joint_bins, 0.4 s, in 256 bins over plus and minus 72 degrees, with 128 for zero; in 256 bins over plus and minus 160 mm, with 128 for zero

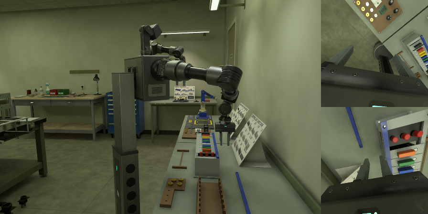R joints 77 69 -108 120 -65 -18 83, 353 -430 177, 0 0 -100, -82 58 0, 28. L joints 132 39 -131 100 -73 29 144, 521 362 477, 0 0 -100, 0 -100 0, 110. Torso joints 920. Base. Camera -575 -1522 605, 43 89 -15, 90 -43 -2

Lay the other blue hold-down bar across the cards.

124 151 130 117 136 136 95 66 128 128 128 128 128 128 128 255 128 128 128 128
